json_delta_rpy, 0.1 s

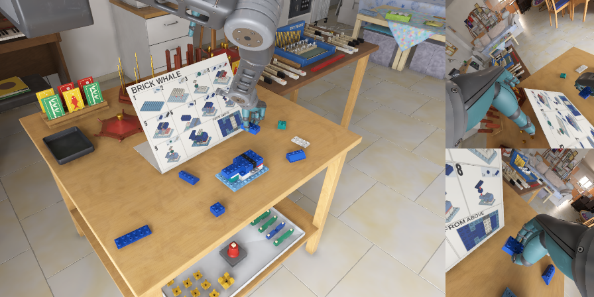R 489 -266 87, 0 0 -100, 96 27 0, 28, tips 15 24 124, 24 69 125, 6 67 126, -10 41 61. L 458 -51 379, 0 0 -100, -100 0 0, 96, tips 15 12 123, 21 -106 124, 4 -106 125, -13 -107 122. Base. Camera -215 -931 747, 51 59 -62, 76 -65 0

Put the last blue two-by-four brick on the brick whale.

{"right": {"position": {"x": -14.5, "y": -12.6, "z": 1.7}, "rotation": {"roll": 0.0, "pitch": 0.0, "yaw": -1.6}, "grip": 0.14}}
